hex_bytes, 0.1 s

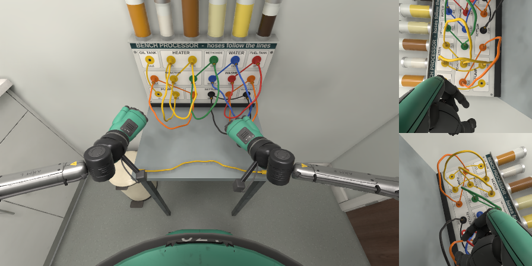R 121 455 338, 15 76 63, -69 -38 62, 10, tips 15 29 124, 15 64 125, 7 44 75, -10 40 66, -21 39 60. L -220 422 360, -44 60 67, -65 31 -70, 11, tips 15 -29 124, 15 -65 126, 6 -44 74, -10 -40 66, -21 -39 60. Base. Head 0 50. Camera 578, 0 80 59, 100 0 0

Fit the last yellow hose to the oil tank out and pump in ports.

7EC78E7E88A37B086AE368008008008008008008008008008008008008008008008628697E37587D87B7E36800800800800800800800800800800800800800800800800800800800800
